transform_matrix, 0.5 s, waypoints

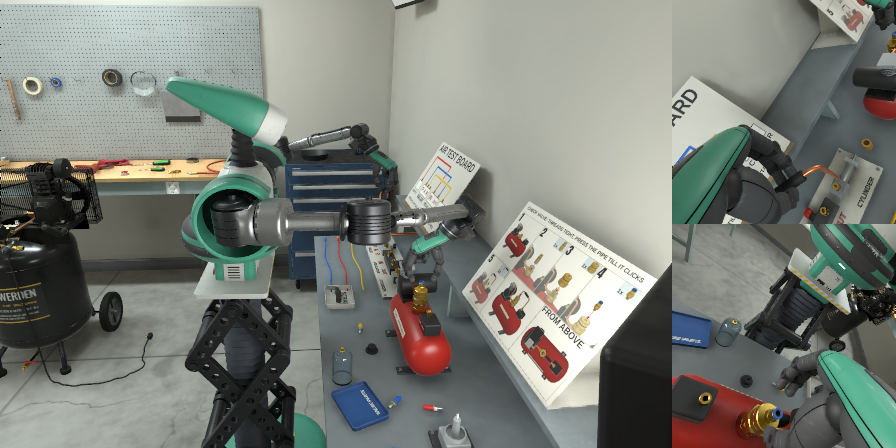R 485 -98 252, 0 0 -100, -98 18 0, 42, tips 15 19 125, 24 76 125, 7 75 125, -10 40 66, -21 39 60. L 444 333 371, 0 0 -100, -88 48 0, 8, tips 16 -35 124, 24 -58 125, 6 -58 125, -10 -43 56, -22 -42 51. Base. Camera 184 -1119 818, 6 93 -37, 100 -6 0
right matrix: -0.175 -0.985 -0.001 0.485 -0.985 0.175 0.001 -0.098 -0.001 0.001 -1.000 0.252; gripper: 0.042; thumb: 0.015 0.019 0.125; index: 0.024 0.076 0.125; middle: 0.007 0.075 0.125; ring: -0.010 0.040 0.066; little: -0.021 0.039 0.060
left matrix: -0.476 -0.879 -0.001 0.444 -0.879 0.476 0.003 0.333 -0.002 0.002 -1.000 0.371; gripper: 0.008; thumb: 0.016 -0.035 0.124; index: 0.024 -0.058 0.125; middle: 0.006 -0.058 0.125; ring: -0.010 -0.043 0.056; little: -0.022 -0.042 0.051
base: 0.000 0.000 0.000

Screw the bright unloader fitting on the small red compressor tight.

right matrix: 0.645 -0.765 -0.002 0.478 -0.765 -0.645 -0.001 -0.141 -0.001 0.003 -1.000 0.266; gripper: 0.048; thumb: 0.015 0.015 0.125; index: 0.024 0.079 0.125; middle: 0.007 0.078 0.125; little: -0.022 0.039 0.059
left matrix: -0.296 -0.955 -0.033 0.455 -0.955 0.295 0.010 0.215 0.000 0.034 -0.999 0.364; gripper: 0.000; thumb: 0.017 -0.047 0.120; index: 0.022 -0.052 0.123; middle: 0.006 -0.053 0.123
